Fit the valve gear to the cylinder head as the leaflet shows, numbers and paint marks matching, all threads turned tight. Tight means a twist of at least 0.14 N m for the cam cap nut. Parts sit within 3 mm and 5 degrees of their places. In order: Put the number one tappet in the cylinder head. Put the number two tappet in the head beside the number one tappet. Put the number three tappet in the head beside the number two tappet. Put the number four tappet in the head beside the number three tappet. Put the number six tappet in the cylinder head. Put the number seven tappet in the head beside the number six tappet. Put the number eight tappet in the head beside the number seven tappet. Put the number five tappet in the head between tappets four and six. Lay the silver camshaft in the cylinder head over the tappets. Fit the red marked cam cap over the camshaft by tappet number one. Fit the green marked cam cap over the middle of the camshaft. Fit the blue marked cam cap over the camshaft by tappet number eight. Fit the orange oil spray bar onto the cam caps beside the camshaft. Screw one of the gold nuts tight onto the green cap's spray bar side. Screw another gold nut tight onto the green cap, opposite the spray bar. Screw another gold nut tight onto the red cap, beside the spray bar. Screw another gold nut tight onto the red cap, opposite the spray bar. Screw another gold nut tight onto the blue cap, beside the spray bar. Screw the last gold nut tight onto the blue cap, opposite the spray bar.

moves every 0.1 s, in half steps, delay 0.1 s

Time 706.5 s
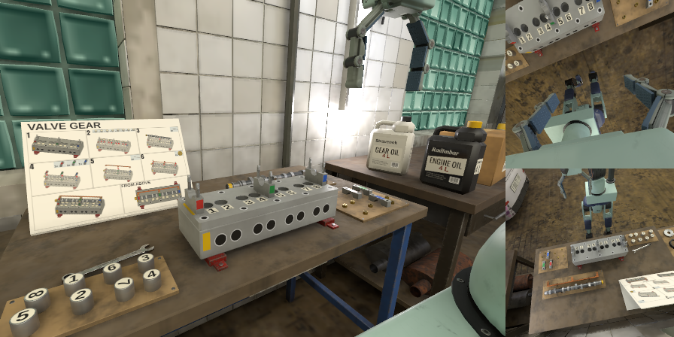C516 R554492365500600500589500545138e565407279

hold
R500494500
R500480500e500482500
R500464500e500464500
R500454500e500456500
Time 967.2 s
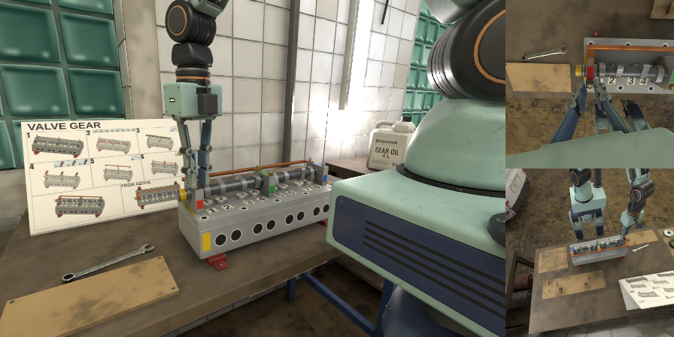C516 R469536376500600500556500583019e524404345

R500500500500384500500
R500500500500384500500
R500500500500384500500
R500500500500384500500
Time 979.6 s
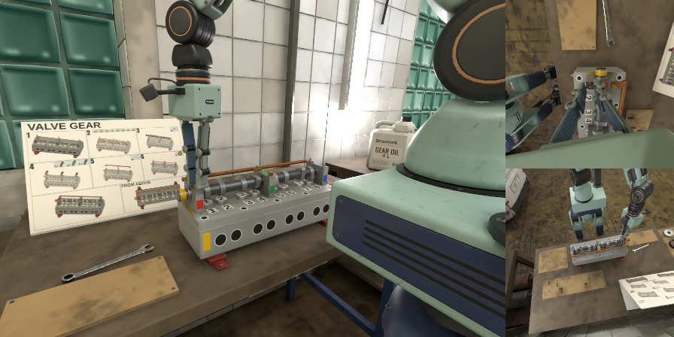C516 R469537376500600500420500559019e528404355

R500500500500384500500
R500500500500386500500
R500500500500392500481
R500500500500434500500
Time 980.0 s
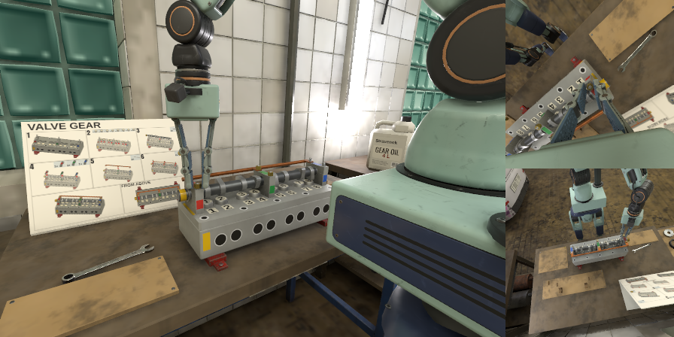C516 R469537376500600500401500487019e531406361

R500500500500476500500
hold
R500500500500508500500
R500500500500546500500e492496482
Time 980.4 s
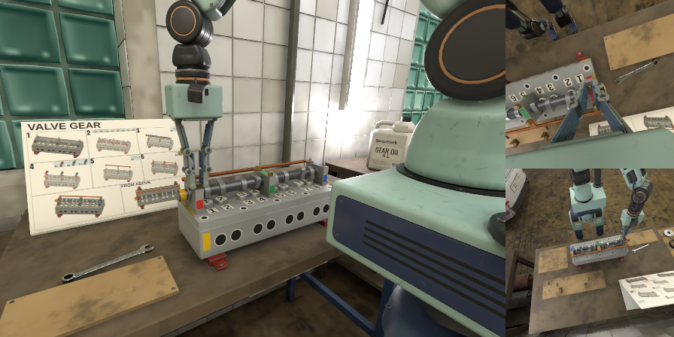C516 R469537376500600500414500448013e532406363

R500500500500588500500
R500500500500606500500
R500500500500610500500
R500500500500610500500
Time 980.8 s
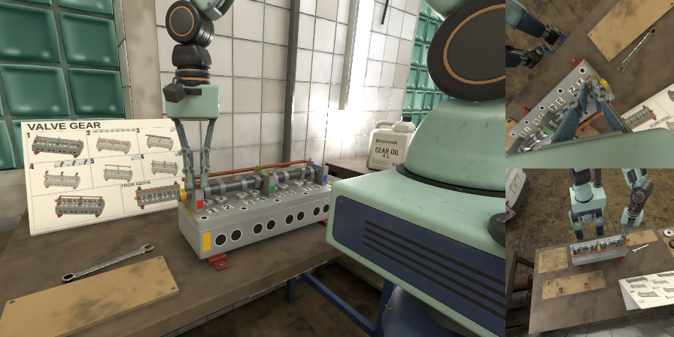C516 R469537376500600500400500500012e530405359

R502500501500608500500
R502500501500608500500
R502500501500608500500
R503500499501610498500
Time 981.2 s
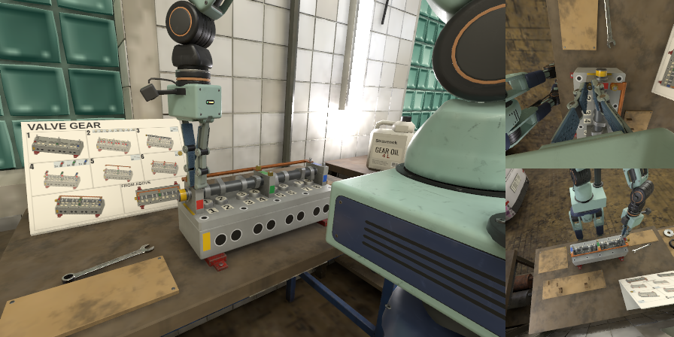C516 R469537376500600500432500573012e528404354

R503500499501610498500
R503500499500610500500
R503500499498610499500
R503500499498608499500e485502472
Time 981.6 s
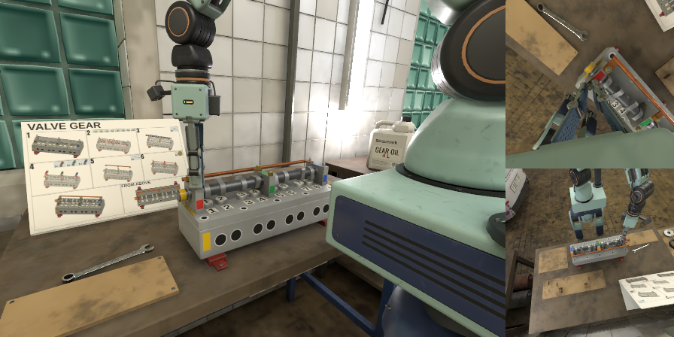C516 R469537376499600500508500600012e525404349

R503500497499608497500
R502500496501608498500
R502500496500608500500
R502500496500610500500
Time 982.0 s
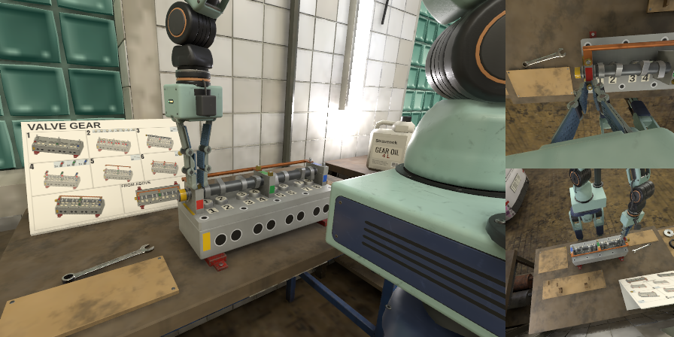C516 R469537376500600500578500562012e522405343

R502500496498608499500
R502500496498598499500
R500500496498586499500
R500500496500574500500
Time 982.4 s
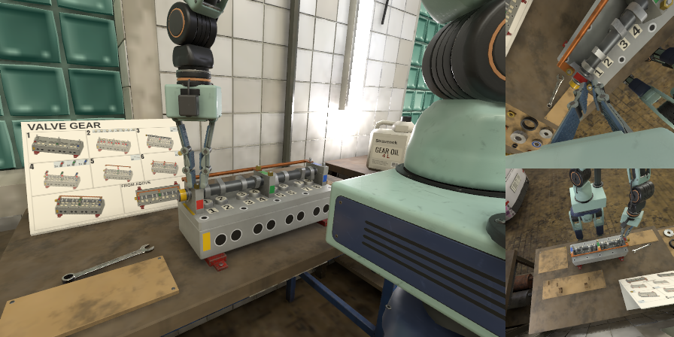C516 R469537376500600500599500488012e520405339

R500500496500562500500
R500500496498552499500
R500500496498540499500
R500500496500528500500
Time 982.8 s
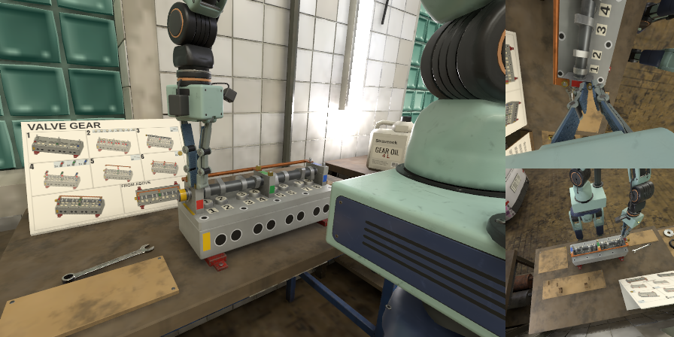C516 R469537376500600500584500446012e518406335

R500500496500520500500
R499500497500512500500
hold
hold
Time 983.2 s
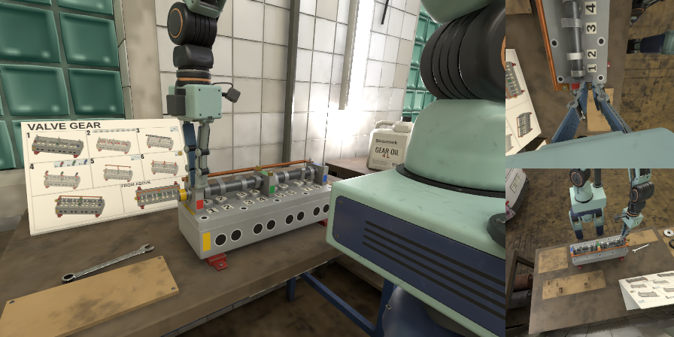C516 R469537376500600500572500430013e518406334

R499500497498500499510
R499500497498500499508
hold
R500500500
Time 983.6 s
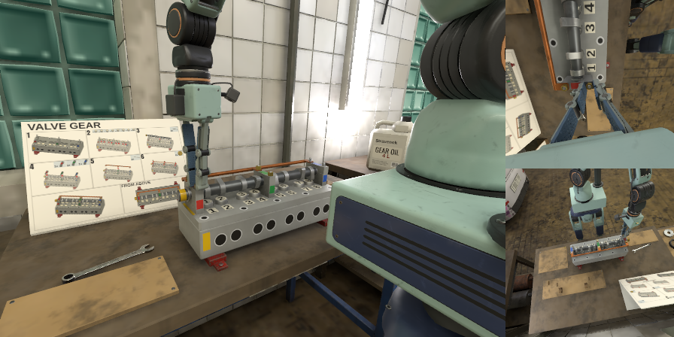C516 R469537376500600500572500430019e517406334

R502498501
R507480503500496500500
R520464508500490500500
R554466522500472500500
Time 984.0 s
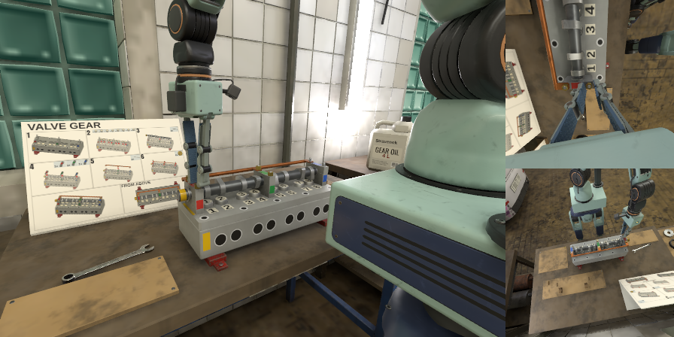C516 R469535376500600500572500431021e519405334

R589480536500454500500
R607492546500444500500
R611498546500440500500
R613500546500438500500
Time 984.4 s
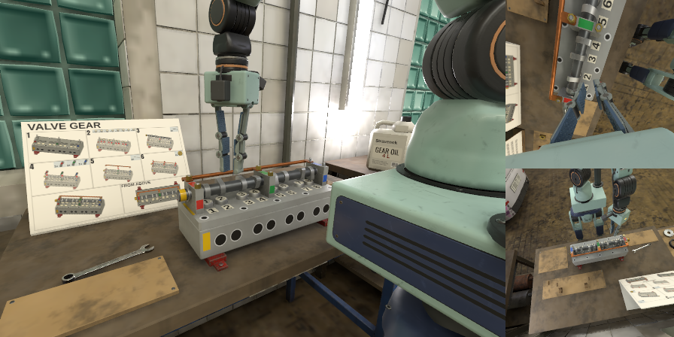C516 R489530384500600500592500461021e532399338

R613502546501440498500
R613502546501440498500
R610500547501440498500
R612500548501440498500
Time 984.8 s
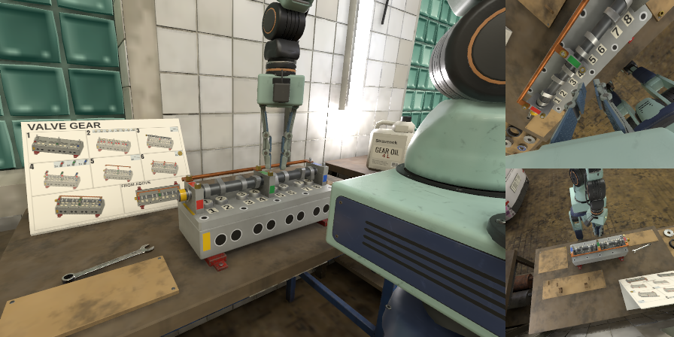C516 R514530395499600500600501505021e544396342

R613500546501440498500
R611500546501440498500
R612500548501438498500
R612500548503438499500
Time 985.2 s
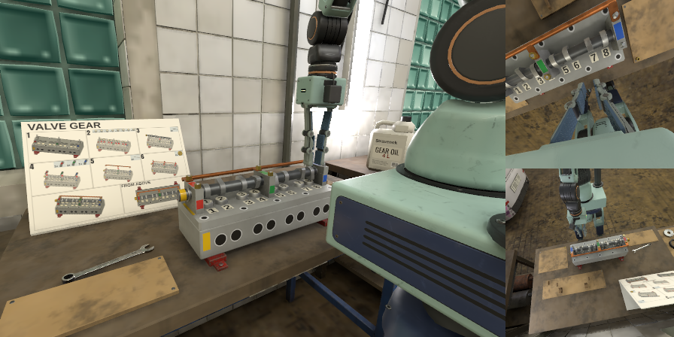C516 R538530405499600499588501548021e551395346

R612502548503440499500
R610506547502438496500
R608516548502436496500e505516556
R593544542501434498500
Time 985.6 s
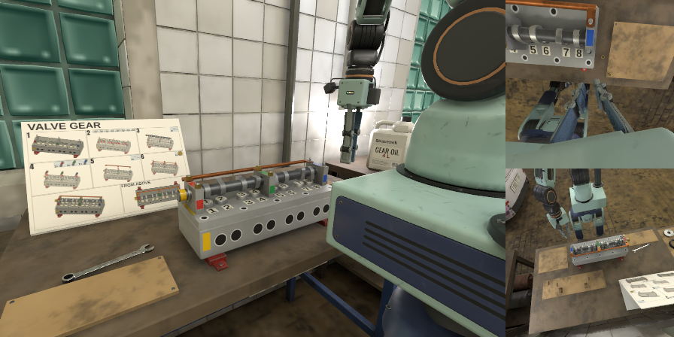C516 R562531415499600499556501583021e555397353

R577576534501434498500
R553602524503442497500
R531610515503454497500
R515602506503470499500
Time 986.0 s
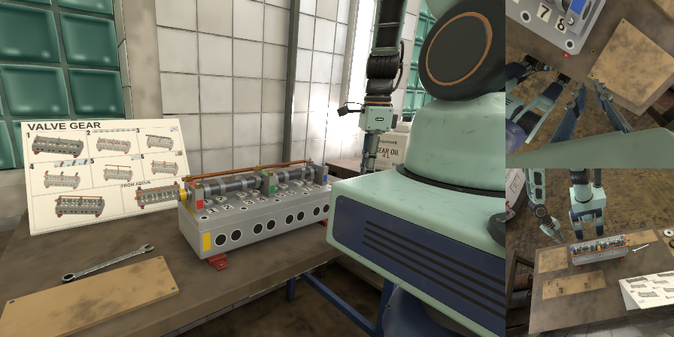C516 R577549421500600499515501599021e558404373

R507590505503484499500
R501566503
R498546499
R498526499
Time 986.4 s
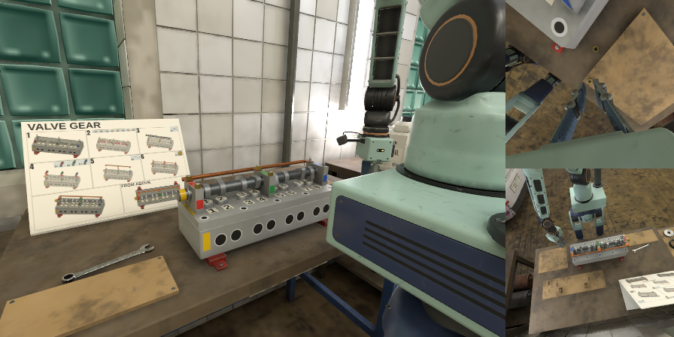C516 R579565422500600500504500600021e564415388

R500514500
R499504502500500500500
hold
hold
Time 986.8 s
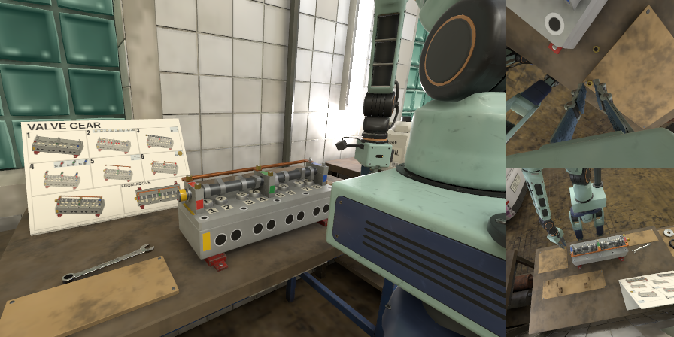C516 R579569422500600500504500600021e565417391

hold
R501510498
R501520498500498500500
R500522500
R499516502
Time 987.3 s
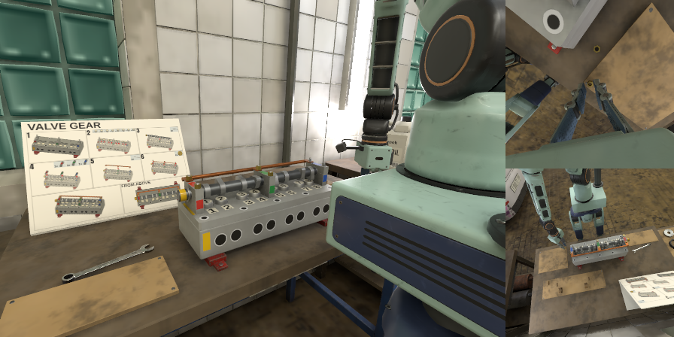C516 R579571422500600500504500600021e566419392

R500510500
R500506500500500500487
hold
hold
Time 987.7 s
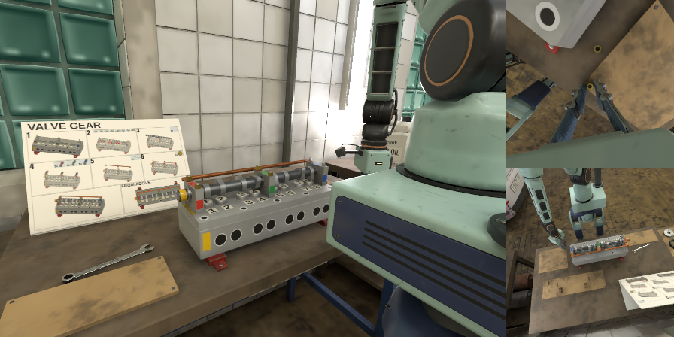C516 R579574422500600500503500600021e566421394

R502500501
hold
hold
R500496500
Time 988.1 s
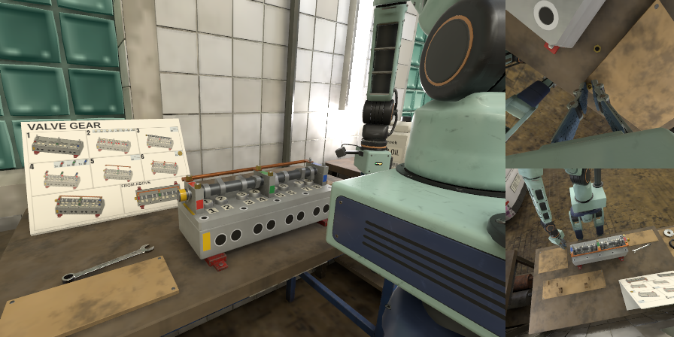C516 R579574422500600500503500600013e567421394

R500476500
R498448499
R496416498500496500500e472446441
R493394501500490500500e467438422
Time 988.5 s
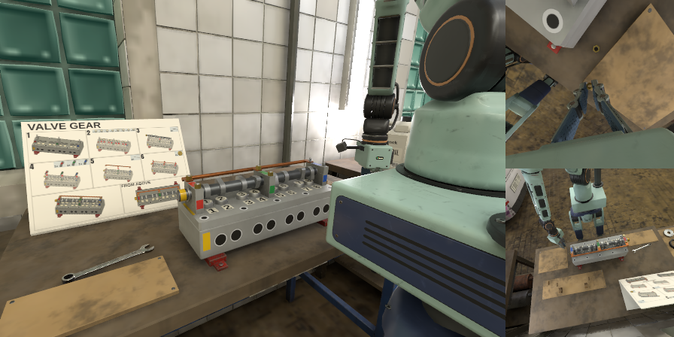C516 R579568422500600500503500600013e565417390

R479386509497474501500e472440415
R466386514497454501500
R447396524498430499500
R427414531498416499500
